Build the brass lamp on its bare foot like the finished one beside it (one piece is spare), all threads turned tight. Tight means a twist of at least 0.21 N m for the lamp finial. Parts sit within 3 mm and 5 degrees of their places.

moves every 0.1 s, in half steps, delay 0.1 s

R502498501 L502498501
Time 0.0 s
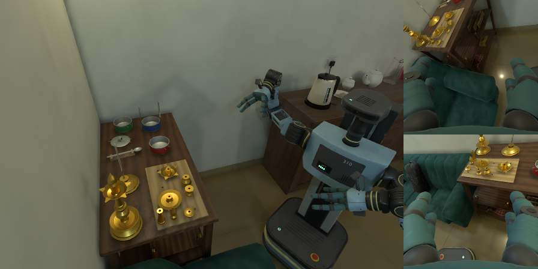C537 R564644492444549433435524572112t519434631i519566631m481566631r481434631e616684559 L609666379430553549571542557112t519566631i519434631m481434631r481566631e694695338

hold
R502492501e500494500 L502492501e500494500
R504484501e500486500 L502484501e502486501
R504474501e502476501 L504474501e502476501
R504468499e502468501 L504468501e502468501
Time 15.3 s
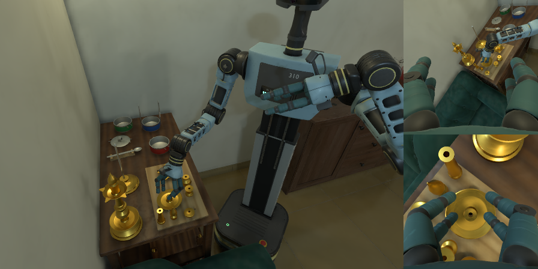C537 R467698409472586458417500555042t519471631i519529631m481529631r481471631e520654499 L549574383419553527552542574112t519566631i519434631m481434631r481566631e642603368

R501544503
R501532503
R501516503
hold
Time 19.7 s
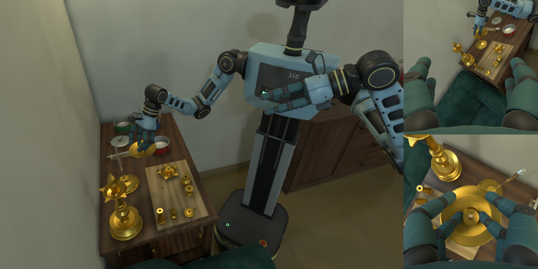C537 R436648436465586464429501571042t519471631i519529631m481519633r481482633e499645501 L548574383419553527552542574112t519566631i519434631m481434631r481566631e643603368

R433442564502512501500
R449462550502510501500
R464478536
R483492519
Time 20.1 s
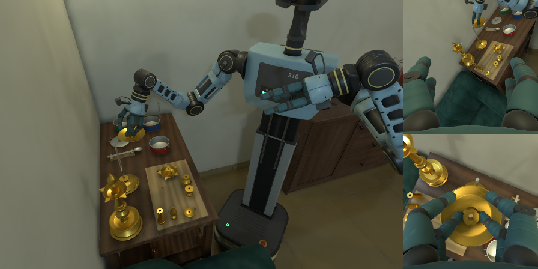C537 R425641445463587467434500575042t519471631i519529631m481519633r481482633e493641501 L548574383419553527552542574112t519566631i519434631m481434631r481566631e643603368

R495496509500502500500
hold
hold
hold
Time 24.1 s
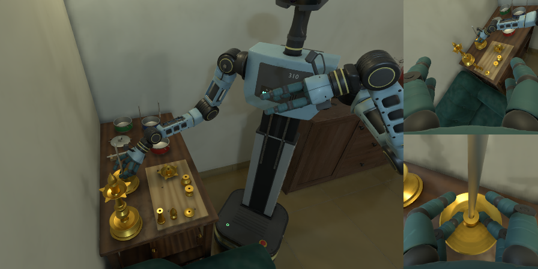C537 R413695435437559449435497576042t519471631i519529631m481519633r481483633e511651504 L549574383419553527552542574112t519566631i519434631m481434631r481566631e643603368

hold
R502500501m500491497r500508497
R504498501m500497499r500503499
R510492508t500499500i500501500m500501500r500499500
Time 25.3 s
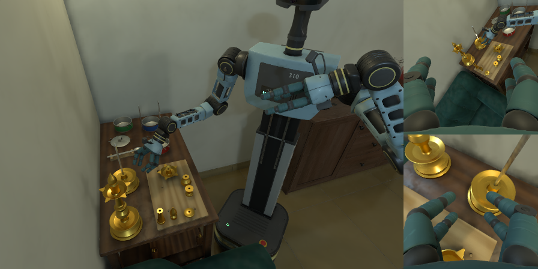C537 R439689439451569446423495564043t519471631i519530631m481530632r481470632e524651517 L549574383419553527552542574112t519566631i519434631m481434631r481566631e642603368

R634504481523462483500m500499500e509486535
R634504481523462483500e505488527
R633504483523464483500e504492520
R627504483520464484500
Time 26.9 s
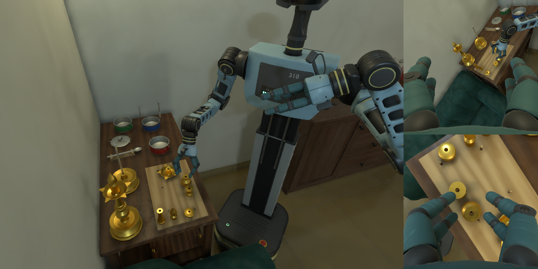C537 R485691433488588455403500525042t519471631i519529631m481529631r481471631e527648525 L549574383419553527552542574112t519566631i519434631m481434631r481566631e643603368

hold
hold
hold
R502510501
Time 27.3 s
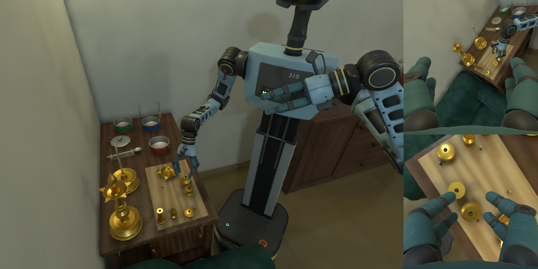C537 R485691433488588455403500525042t519471631i519529631m481529631r481471631e527648525 L549574383419553527552542574112t519566631i519434631m481434631r481566631e643603368

R502522501
R501538503
R501546503
R501540503
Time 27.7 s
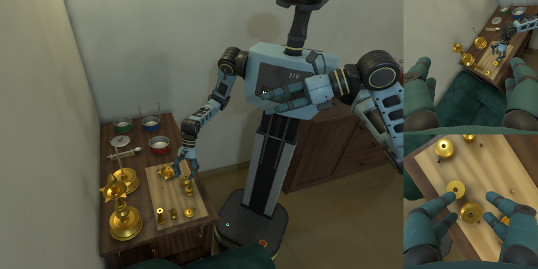C537 R485697433488588455403500525042t519471631i519529631m481529631r481471631e528648525 L549574383419553527552542574112t519566631i519434631m481434631r481566631e643603368

R501530503
R501516503
hold
hold
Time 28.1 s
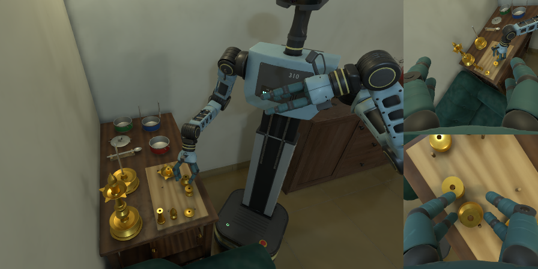C537 R485701433488588455403500525042t519471631i519529631m481529631r481471631e529649524 L549574383419553527552542574112t519566631i519434631m481434631r481566631e642603368

hold
Rm500492500r500508500
Rm500490501r500510501
Rm500490500r500510501
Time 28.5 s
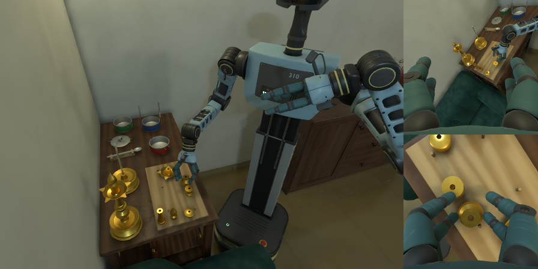C537 R485701433488588455403500525042t519471631i519529631m481524632r481476631e529649524 L549574383419553527552542574112t519566631i519434631m481434631r481566631e643603368

Rm500489499r500510500
Rm500488499r500511499
Rm500488498r500512498
Rm500487497r500513497
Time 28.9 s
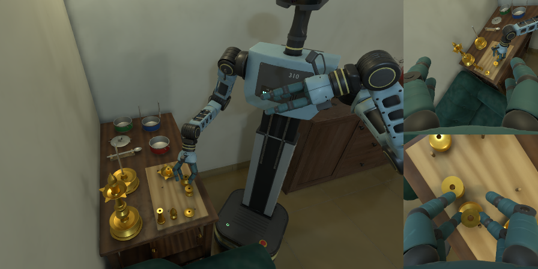C537 R485701433488588455403500525042t519471631i519529631m481517632r481482632e529649524 L549574383419553527552542574112t519566631i519434631m481434631r481566631e642603368

hold
hold
R502490501r500511496
R502478501
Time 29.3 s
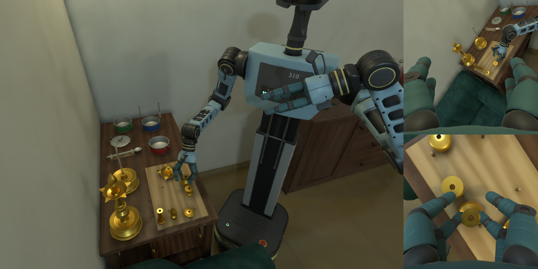C537 R485701433488588455403500525042t519471631i519529631m481517633r481483633e529649524 L549574383419553527552542574112t519566631i519434631m481434631r481566631e642603368

R499456502
R495436502
R489424502
R484422503
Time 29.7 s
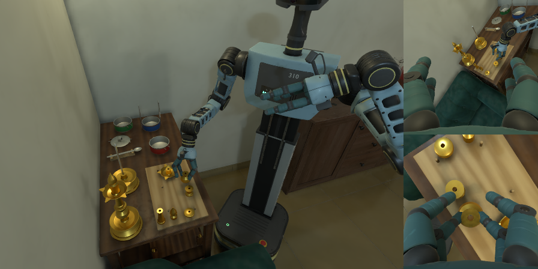C537 R484693433488588454403500525042t519471631i519529631m481517633r481482633e528648525 L549574383419553527552542574112t519566631i519434631m481434631r481566631e642603368

R485438501
R489458500
R496476501
R499488502
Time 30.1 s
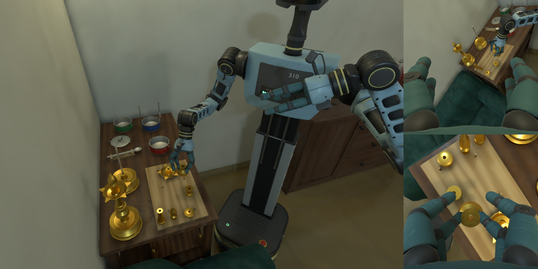C537 R481683433488588454403500525042t519471631i519529631m481517633r481482633e524648524 L548574383419553527552542574112t519566631i519434631m481434631r481566631e643603368

hold
hold
hold
R492490504500502500500
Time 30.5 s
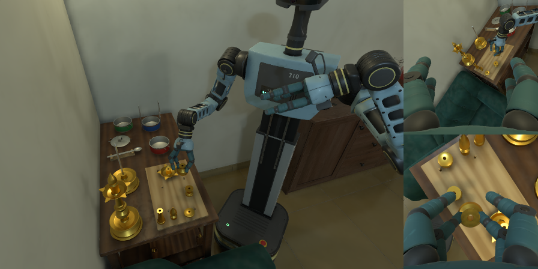C537 R481683433488588454403500525042t519471631i519529631m481517633r481482633e524648524 L549574383419553527552542574112t519566631i519434631m481434631r481566631e643603368

R482480504500504500500
R462462506500510500500e472500488
R444446508500516500500e464500481
R426430510500522500500e454500473
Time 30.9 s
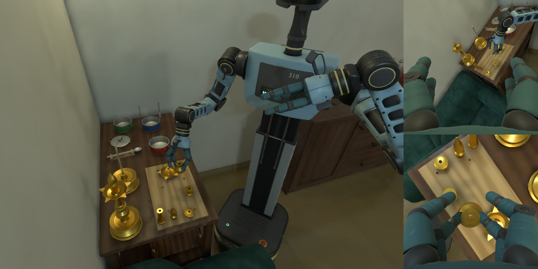C537 R477679433486588455404500529042t519471631i519529631m481517633r481482633e522648523 L549574383419553527552542574112t519566631i519434631m481434631r481566631e643603368

R418420512499526502500e447500465
R413416512499528502500e442498461
R411414513499528502500e436492459
R411414513499526502500
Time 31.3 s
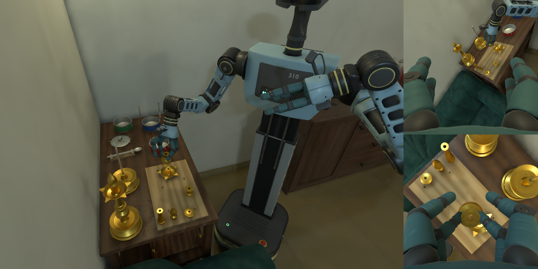C537 R461665435479588457410500544042t519471631i519529631m481517633r481482633e513648518 L548574383419553527552542574112t519566631i519434631m481434631r481566631e643603368

R411414513499526502500
R411414513499526502500
R409416513499528502500
R406418514499528502500
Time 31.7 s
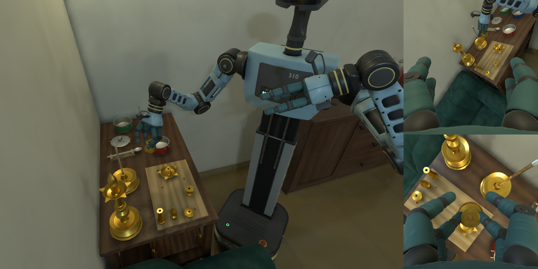C537 R444651437472588460418500558042t519471631i519530631m481517633r481482633e501645510 L548574383419553527552542574112t519566631i519434631m481434631r481566631e643603368

R406424516499528502500
R408438515499526502500
R415452513499524502500
R435470511499518502500
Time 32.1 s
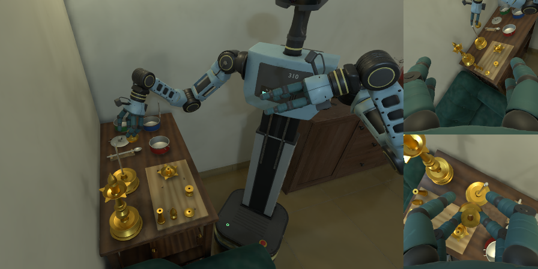C537 R426639440466587465429500570042t519471631i519530631m481517633r481482633e489638503 L548574383419553527552542574112t519566631i519434631m481434631r481566631e643603368

R457482508499512502500
R482492504499506502500
R495494502
hold
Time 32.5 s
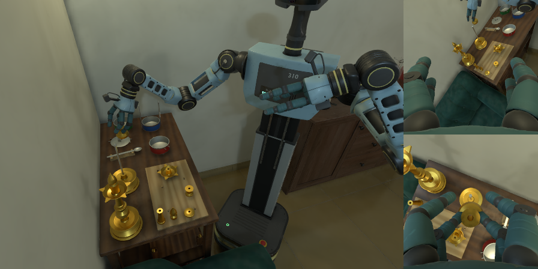C537 R418636441463587467434501575042t519471631i519529631m481517633r481482633e484634500 L548574383419553527552542574112t519566631i519434631m481434631r481566631e643603368

hold
hold
hold
hold
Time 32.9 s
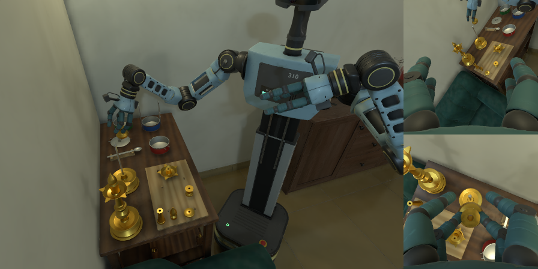C537 R418636441463587467434500575042t519471631i519529631m481517633r481482633e485634500 L548574383419553527552542574112t519566631i519434631m481434631r481566631e643603368

R506494500
R508494501
hold
hold
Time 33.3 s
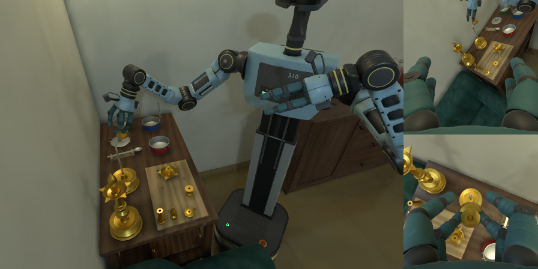C537 R418636441463587467434500575042t519471631i519529631m481517633r481482633e485634500 L548574383419553527552542574112t519566631i519434631m481434631r481566631e643603368

hold
R496496492
R485496482
R470498471501500503500
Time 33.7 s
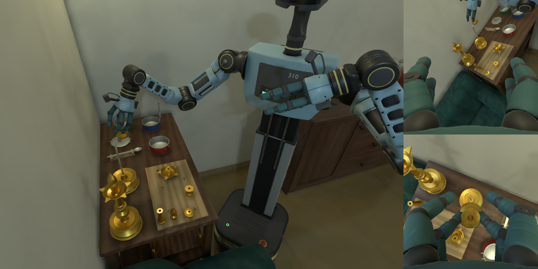C537 R418636440463587467434500575042t519471631i519529631m481517633r481482633e484634500 L548574383419553527552542574112t519566631i519434631m481434631r481566631e643603368

R461500465
R471506473
R486512485
R499514496
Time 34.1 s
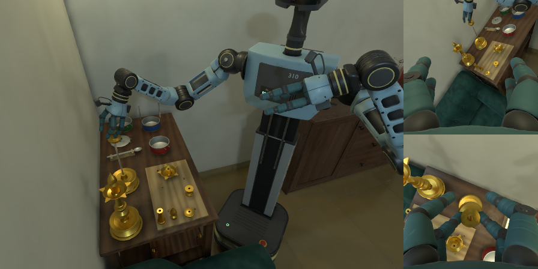C537 R411638435462587468434499575042t519471631i519529631m481517633r481482633e481630495 L548574383419553527552542574112t519566631i519434631m481434631r481566631e643603368

R504516501
R506516502
R504522501e506506508
R504540501
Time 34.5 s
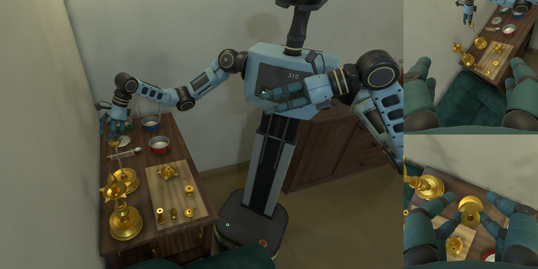C537 R411641434462587468434499575042t519471631i519529631m481517633r481482633e482631495 L548574383419553527552542574112t519566631i519434631m481434631r481566631e643603368

R504560501
R504578501
R504588501499500502500
R507586505492500510500
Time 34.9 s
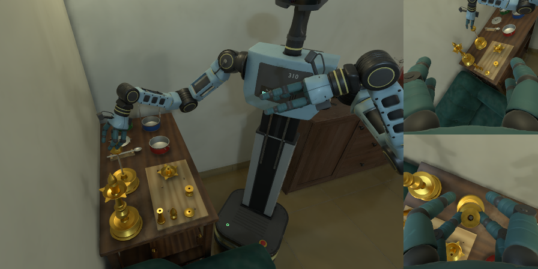C537 R411656434462587468434499575042t519471631i519530631m481517633r481482633e487636498 L548574383419553527552542574112t519566631i519434631m481434631r481566631e643603368

R509578505483500519500
R511568506476500528500
R512562508472500533500
R512558508471502534500e575538541
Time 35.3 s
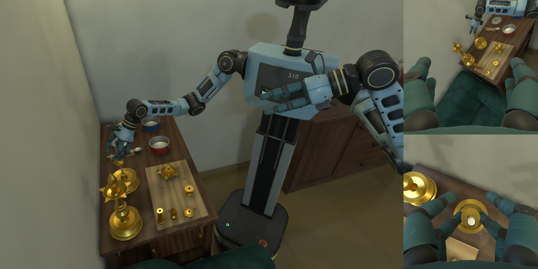C537 R411670435450576457434499575042t519471631i519530631m481516633r481483633e498644504 L548574383419553527552542574112t519566631i519434631m481434631r481566631e643603368

R512558508474502533500
R511554506481500525500
R509550505488500517500
R506538502
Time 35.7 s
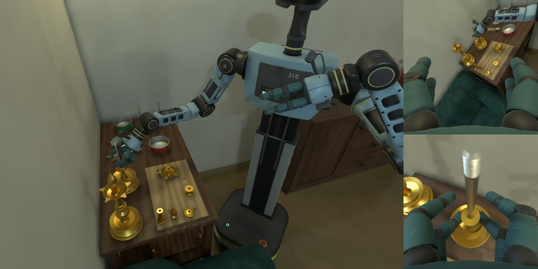C537 R412679435439561449435498576042t519471631i519529631m481516633r481483633e507648508 L548574383419553527552542574112t519566631i519434631m481434631r481566631e643603368

R506526502
R504512499
hold
hold
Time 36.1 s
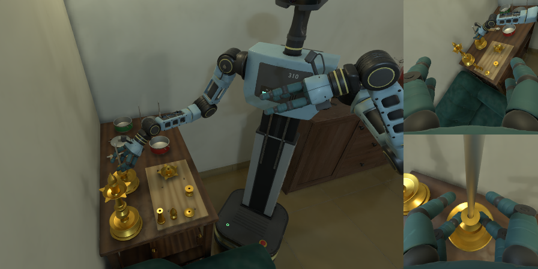C537 R412684435438559448435498576042t519471631i519529631m481516633r481483632e509649508 L548574383419553527552542574112t519566631i519434631m481434631r481566631e643603368

R504496501
hold
R504498501498500499500m500492497r500508497
Rm500497499r500503499
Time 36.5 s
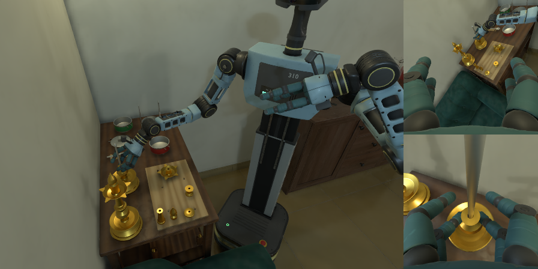C537 R412684435438559448435498576042t519471631i519529631m481516633r481483632e509649508 L548574383419553527552542574112t519566631i519434631m481434631r481566631e643603368

Rt500499500i500501500m500501500r500499500
Rt500496500i500504500m500503500r500496500
Rt500494500i500506500m500505500r500495500
Rt500488500i500512500m500524498r500476498
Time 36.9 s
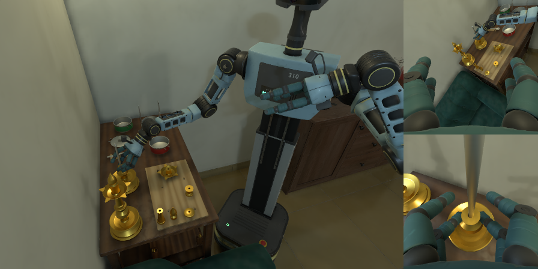C537 R413684435438559448435499576046t519469631i519531631m481519633r481481633e509649508 L549574383419553527552542574112t519566631i519434631m481434631r481566631e643603368

Rt500494500i500507500r500481499
Rt500499500i500502500m500514498r500487499
Rm500504499
Rm500499500
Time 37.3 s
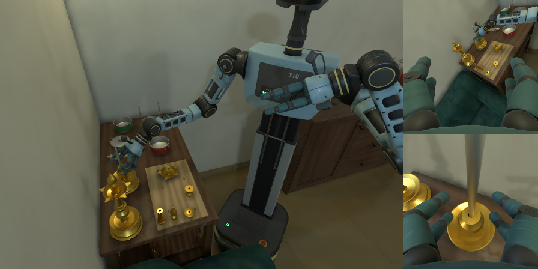C537 R413684435438559448435499576060t519462631i519538632m481539631r481463632e509649508 L549574383419553527552542574112t519566631i519434631m481434631r481566631e643603368

R503496503m500499500
R510490508r500501500
R523480514
R548470519503494499500
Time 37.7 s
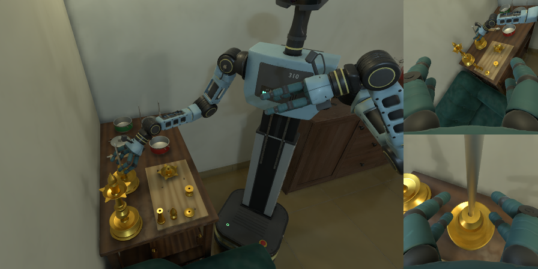C537 R413683436438559448435499576058t519463631i519538632m481538631r481462632e510649509 L549574383419553527552542574112t519566631i519434631m481434631r481566631e643603368

R575466516505488498500
R594476490510476497500
R605494460515466494500
R606510437517458493500e492492516
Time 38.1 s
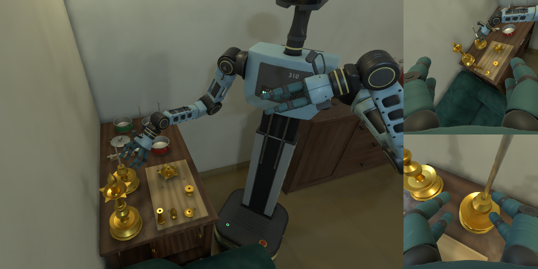C537 R427678437444562445428497570058t519463631i519538632m481538631r481463632e516650515 L549574383419553527552542574112t519566631i519434631m481434631r481566631e643603368

R606518427518456491500e481494506
R606520427518456491500e478494497
R606520427516456491500e477498486
R608518427516456491500e476498477
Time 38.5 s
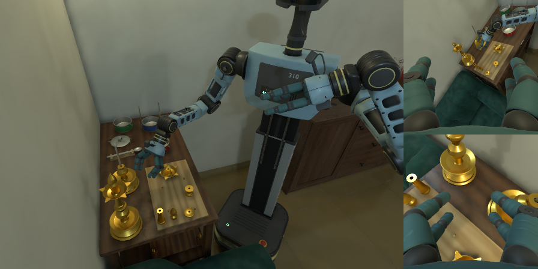C537 R448682422464571440411494545058t519463631i519538632m481538631r481463632e514649516 L548574383419553527552542574112t519566631i519434631m481434631r481566631e642603368

R608520427516456491500
R608522427517456493500
R606524427518456491500
R608528425518456491500
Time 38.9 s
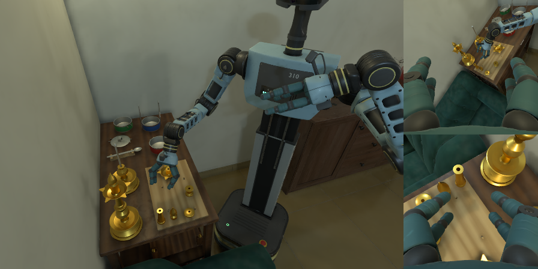C537 R465686410481578440403494523058t519463631i519538632m481538631r481463632e511649512 L549574383419553527552542574112t519566631i519434631m481434631r481566631e643603368

R608534427516456491500
R601542434515460493500
R591546440513466494500
R566540455508476496500
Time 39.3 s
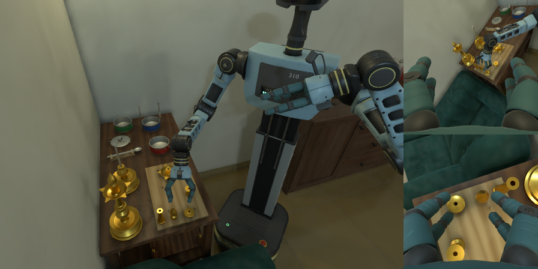C537 R484693397500584446400498498058t519463631i519538632m481538631r481463632e509650501 L549574383419553527552542574112t519566631i519434631m481434631r481566631e643603368

R544528471505486498500
R524514487503492499500
hold
hold
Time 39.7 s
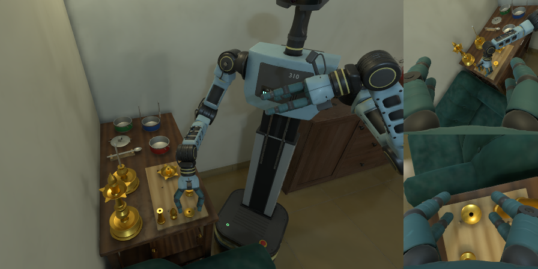C537 R492698392505586450401500489058t519463631i519538632m481538631r481463632e510651494 L549574383419553527552542574112t519566631i519434631m481434631r481566631e643603368

hold
hold
hold
R499500502
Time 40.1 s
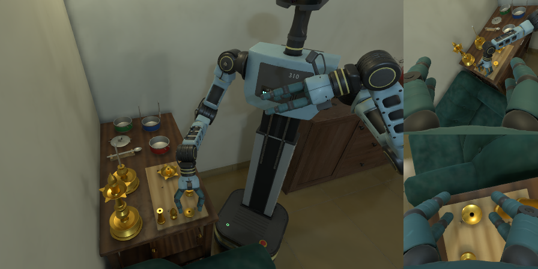C537 R492698392506586450401500488058t519463631i519538632m481538631r481463632e510651493 L549574383419553527552542574112t519566631i519434631m481434631r481566631e643603368

R497500503
hold
hold
hold
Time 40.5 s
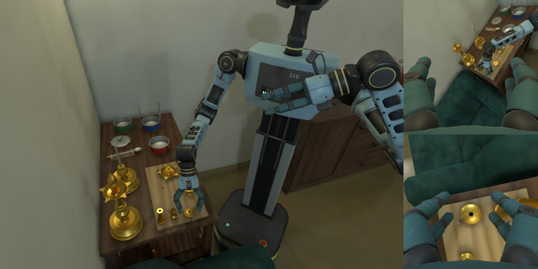C537 R491698392506586449401500488058t519463631i519538632m481538631r481463632e510650493 L549574383419553527552542574112t519566631i519434631m481434631r481566631e643603368

R499510502
R499522502
R499536502
R501544503
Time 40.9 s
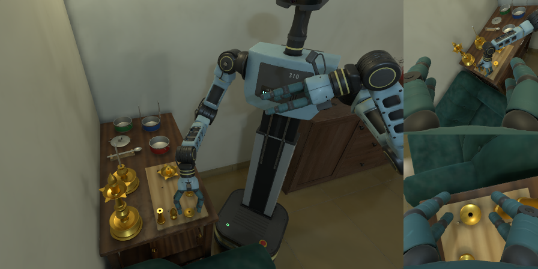C537 R491701392506586450401500488058t519463631i519538632m481538631r481463632e510651493 L549574383419553527552542574112t519566631i519434631m481434631r481566631e643603368

R501542503
R501530503
R499516502
hold
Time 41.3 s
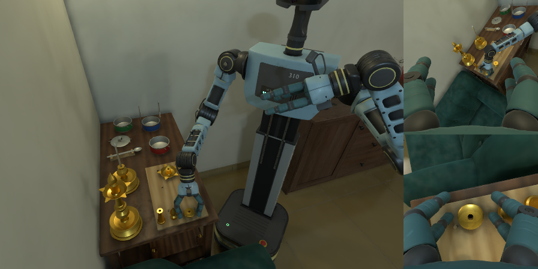C537 R491707392506586449401500488058t519463631i519538632m481538631r481463632e511651493 L549574383419553527552542574112t519566631i519434631m481434631r481566631e643603368

hold
hold
Rm500487500r500514500
Rm500488501r500512501
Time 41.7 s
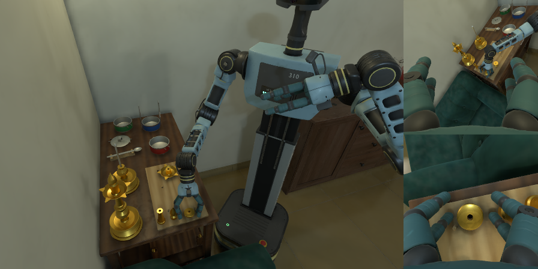C537 R491708392506586449401500488058t519463631i519538632m481537631r481463632e511651492 L549574383419553527552542574112t519566631i519434631m481434631r481566631e643603368

Rm500488501r500512500
Rm500489500r500512500
Rm500487499r500513498
Rr500513498
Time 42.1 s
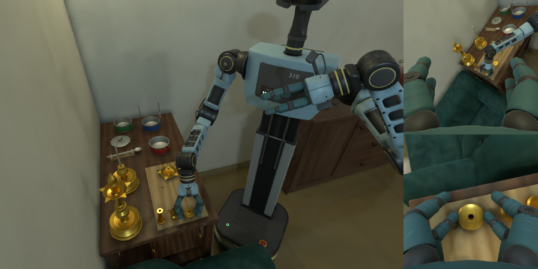C537 R491708392506586449401500488058t519463631i519538632m481528633r481473633e511651492 L549574383419553527552542574112t519566631i519434631m481434631r481566631e643603368

hold
hold
hold
R501490503r500513497
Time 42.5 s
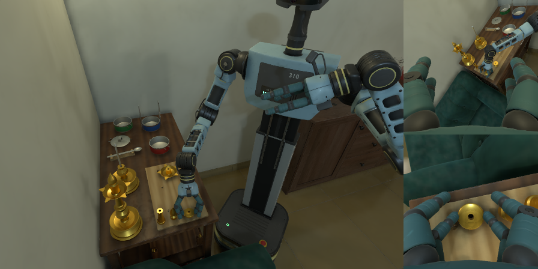C537 R491708392506586450401500488058t519463631i519538632m481527633r481473633e511651492 L549574383419553527552542574112t519566631i519434631m481434631r481566631e643603368

R501480503
R499456504
R496438505
R491424507
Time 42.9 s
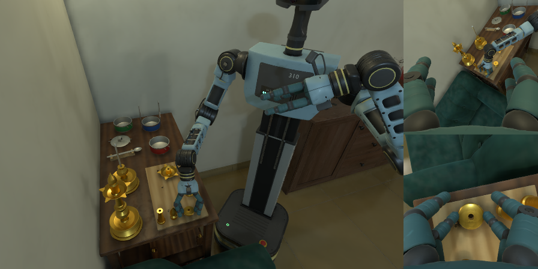C537 R491703392506586450401500488058t519463631i519538632m481527634r481473633e511651493 L549574382419553527552542574112t519566631i519434631m481434631r481566631e643603368

R487426508
R485442507
R489460507
hold
